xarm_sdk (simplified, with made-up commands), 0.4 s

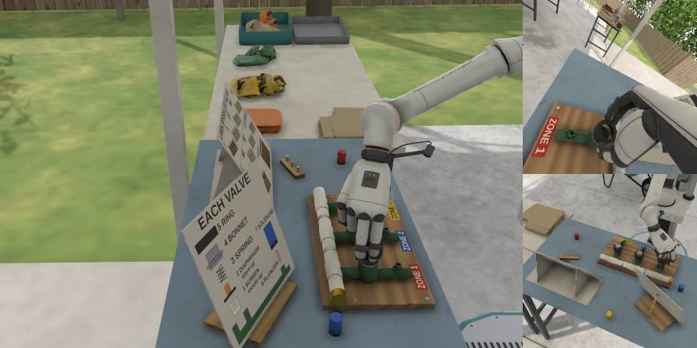R 660 184 967, 0 0 -100, 34 94 0, 52, tips 21 29 176, 33 102 178, 9 102 178, -14 61 79, -31 59 72. Base. Camera 887 1140 1723, 2 -86 -51, -100 -2 -1
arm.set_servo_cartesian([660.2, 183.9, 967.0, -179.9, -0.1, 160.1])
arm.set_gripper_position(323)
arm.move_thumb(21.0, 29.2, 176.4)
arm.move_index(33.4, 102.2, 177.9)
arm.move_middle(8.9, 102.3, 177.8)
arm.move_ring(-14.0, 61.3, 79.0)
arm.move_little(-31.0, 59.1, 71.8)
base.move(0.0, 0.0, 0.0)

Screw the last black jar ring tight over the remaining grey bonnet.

arm.set_servo_cartesian([660.4, 185.1, 953.6, -180.0, -0.1, 160.1])
arm.set_gripper_position(230)
arm.move_thumb(22.3, 41.8, 174.4)
arm.move_index(32.7, 96.7, 177.0)
arm.move_middle(8.8, 95.8, 176.6)
arm.move_ring(-14.3, 61.8, 78.5)
arm.move_little(-30.4, 59.0, 71.9)
base.move(-0.1, -0.1, 0.0)
